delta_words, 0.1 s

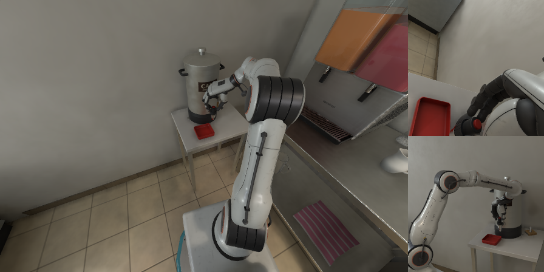R 61 502 685, -8 99 15, -99 -10 12, 34, tips 22 39 176, 34 94 178, 8 94 178, -14 59 86, -31 57 79. Base. Camera 692, 0 74 67, 100 0 0

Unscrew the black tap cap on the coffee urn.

R left 1 up 1 near 1 tipaway 1 cw 21 open 1t500500500i500500500m501500500r500501505l500500502 B500500500
